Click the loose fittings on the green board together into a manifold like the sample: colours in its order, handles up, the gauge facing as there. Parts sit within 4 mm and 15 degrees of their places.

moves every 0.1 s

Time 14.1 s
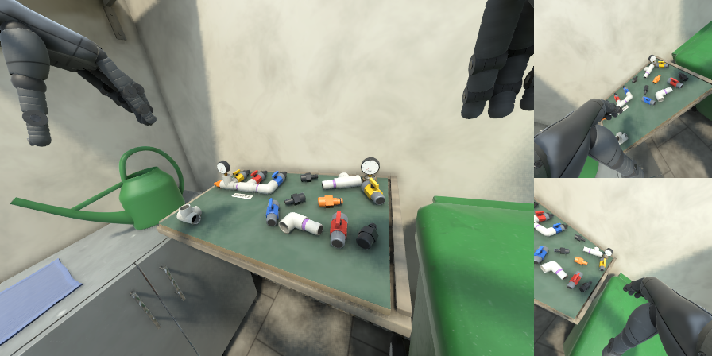C523 R540512282500600499555500584096t515488623i521606624m504606625r487607622l472604602e581498215 L445499313500600500445500416096t515512623i521394624m504394625r487393622l472396602e388505261 E535508

R500499498 L500499498
hold
R501500499 L501499499
Re501498500 L501499499e497498500
Le495496499
Re502493498 Le493495499
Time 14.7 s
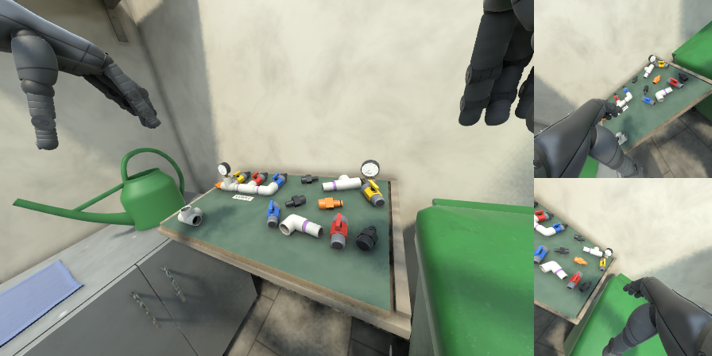C523 R541514283500600499555500584096t515488623i521606624m504606625r487607622l472604602e582499216 L446501314500600500445500416096t515512623i521394624m504394625r487393622l472396602e387506262 E535508

Re502494498 L500500499e493495500
Re502492497 Le493494499
Re503491497 Le492493499
R501500499e503490497 L501500498e491491499
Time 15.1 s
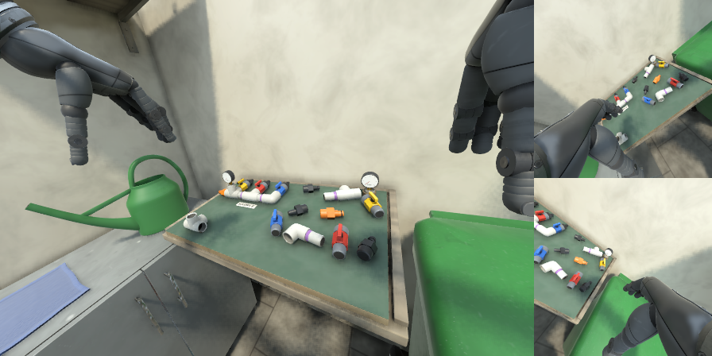C521 R543520286500600499555500583096t515488623i521606624m504606625r487607622l472604602e585502218 L449507318500600500445500417096t515512623i521394624m504394625r487393622l472396602e387510265 E535508

Re503488496 Le490490498
Re503488496 Le489490499
Re503487496 Le489489499
Re502486495 Le489488499
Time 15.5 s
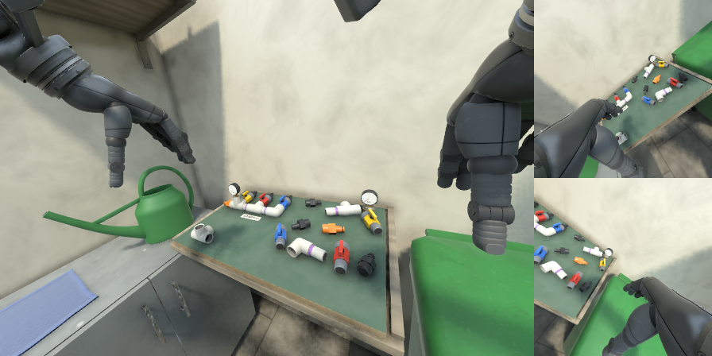C519 R547530291500600499556500583096t515488623i521606624m504606625r487607622l472604602e590507221 L453517323500600500444500417096t515512623i521394624m504394625r487393622l472396602e387515271 E535508

Re502485495 Le489487499
Re502485495 Le489487499
R501500499e502484495 Le489487499
Re501484496 Le490487499
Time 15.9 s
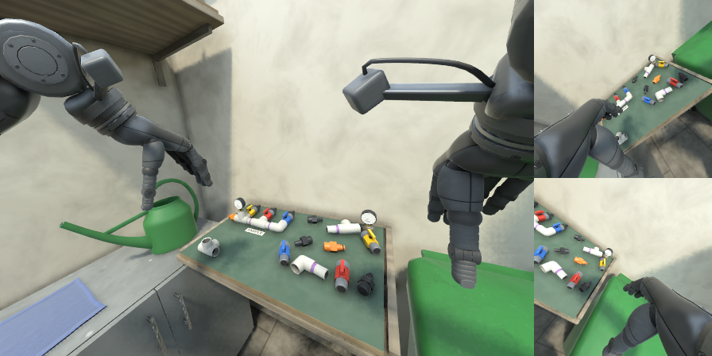C516 R552541298500600499556500583096t515488623i521606624m504606625r487607622l472604602e595512225 L458528330500600500444500417096t515512623i521394624m504394625r487393622l472396602e387521278 E535508

Re501484496 Le490487500
Re501484497 Le490487500
Re501484497 Le491487500
Re500484497 Le491487500
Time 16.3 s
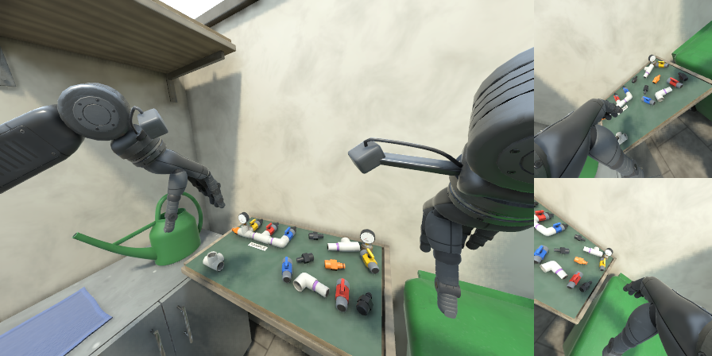C514 R556553303500600499556500583096t515488623i521606624m504606625r487607622l472604602e600517229 L463540336500600500444500417096t515512623i521394624m504394625r487393622l472396602e387527284 E535508

Re500485498 Le492488501
Re500485498 Le492489501
R500499499e500485499 Le493489501
Re500485499 L500499499e493489501
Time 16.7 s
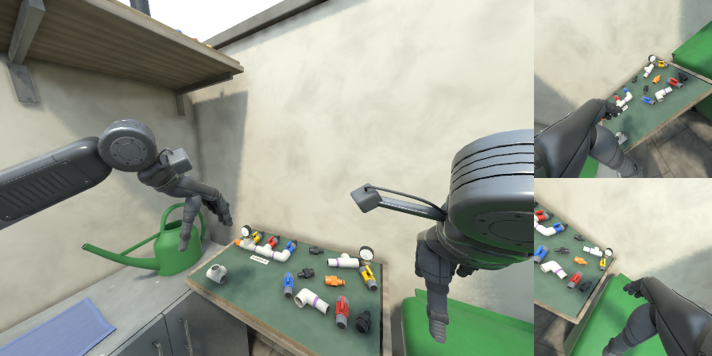C512 R560563308500600499557500582096t515488623i521606624m504606625r487607622l472604602e603521233 L466550342500600500443500418096t515512623i521394624m504394625r487393622l472396602e388532289 E535508

Re500485499 Le493489501
Re500485499 Le494489502
Re500485500 Le494490502
Re500485500 Le494490502
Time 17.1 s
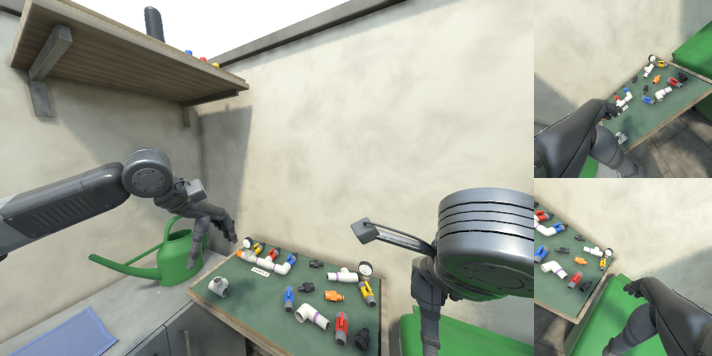C510 R563574312500600499557500582096t515488623i521606624m504606625r487607622l472604602e606525236 L469561346500600500443500418096t515512623i521394624m504394625r487393622l472396602e388538294 E535508

Re500485501 Le495491502
R501499499e500486501 Le495491503
Re500486502 Le495491502
Re500486502 L501498499e496490502
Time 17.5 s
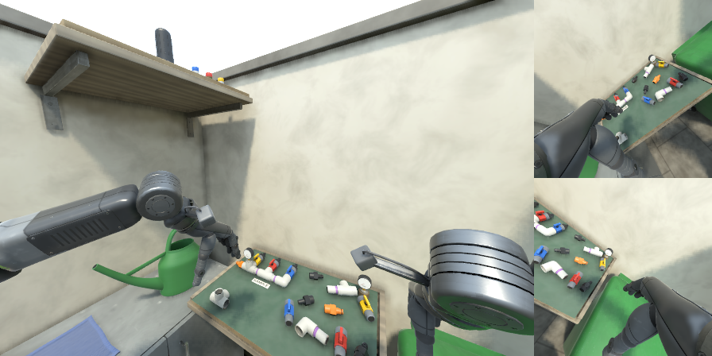C509 R565583315500600499557500582096t515488623i521606624m504606625r487607622l472604602e608529240 L471570349500600500443500418096t515512623i521394624m504394625r487393622l472396602e388544298 E535508

Re500486503 Le496489501
Re500487503 Le496488500
Re500489503 Le497488499
Re500491502 Le498489498
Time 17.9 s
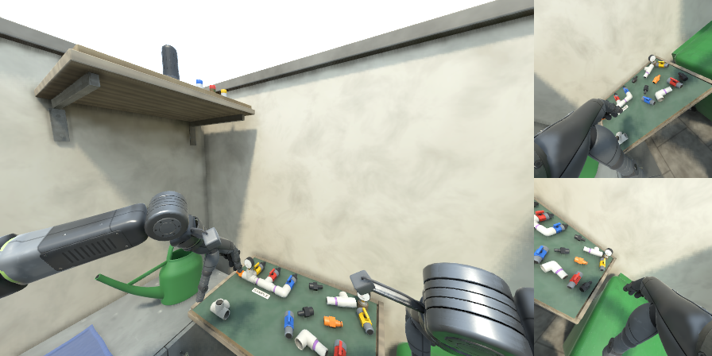C508 R566593317500600500557500582096t515488623i521606624m504606625r487607622l472604602e610533243 L473579351500600500443500418096t515512623i521394624m504394625r487393622l472396602e388548300 E535508

R501499499e500492502 Le498490498
Re500493502 L501498499e498490498
Le499491498
R501499499e500496502 Le499492498
